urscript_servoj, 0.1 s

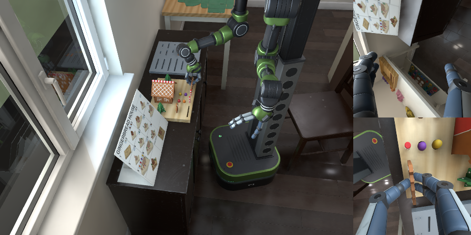R joints -9 -6 90 20 -112 30, 368 -137 880, 11 3 -99, 94 -32 9, 2, tips 0 -10 144, 12 9 146, -12 9 146. L joints 71 -24 137 0 -105 -71, 250 449 1091, 68 10 -73, -74 8 -67, 126, tips 0 75 145, 12 -74 147, -12 -74 147. Torso joints 819. Base. Camera 632 1220 2161, -7 -65 -76, -98 17 -5
servoj([-0.1639, -0.1066, 1.5674, 0.3448, -1.9630, 0.5188]) # right
rq_move(252) # right
set_thumb([0.000, -0.010, 0.144]) # right
set_index([0.012, 0.009, 0.146]) # right
set_middle([-0.012, 0.009, 0.146]) # right
servoj([1.2362, -0.4185, 2.3897, 0.0004, -1.8347, -1.2360]) # left
rq_move(0) # left
set_thumb([0.000, 0.075, 0.145]) # left
set_index([0.012, -0.074, 0.147]) # left
set_middle([-0.012, -0.074, 0.147]) # left
set_torso([0.819])
set_base([0.000, 0.000, 0.0000])

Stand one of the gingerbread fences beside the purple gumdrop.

servoj([-0.1612, -0.1090, 1.5540, 0.3414, -1.9430, 0.5080]) # right
rq_move(255) # right
set_thumb([0.000, 0.004, 0.138]) # right
set_index([0.012, -0.002, 0.141]) # right
set_middle([-0.012, -0.002, 0.141]) # right
set_base([0.000, 0.000, 0.0004])
